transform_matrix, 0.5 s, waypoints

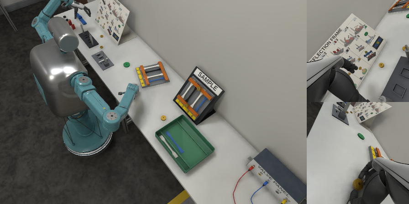R 397 -302 -3, -1 0 -100, 65 76 -1, 21, tips 17 22 107, 17 72 108, 7 43 74. L 428 503 172, 0 0 -100, -94 33 0, 96, tips 15 12 123, 21 -106 124, 4 -106 125. Base. Camera -34 -1134 1281, 32 45 -83, 81 -59 0
right matrix: -0.760 0.650 -0.008 0.397 0.650 0.760 -0.002 -0.302 0.005 -0.006 -1.000 -0.003; gripper: 0.021; thumb: 0.017 0.022 0.107; index: 0.017 0.072 0.108; middle: 0.007 0.043 0.074
left matrix: -0.334 -0.942 0.001 0.428 -0.942 0.334 0.002 0.503 -0.002 0.000 -1.000 0.172; gripper: 0.096; thumb: 0.015 0.012 0.123; index: 0.021 -0.106 0.124; middle: 0.004 -0.106 0.125
base: 0.000 0.000 0.000

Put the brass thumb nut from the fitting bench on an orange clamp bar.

right matrix: -0.760 0.650 -0.007 0.397 0.650 0.760 -0.002 -0.302 0.004 -0.006 -1.000 -0.004; gripper: 0.013; thumb: 0.017 0.027 0.107; index: 0.017 0.066 0.108; middle: 0.007 0.044 0.074
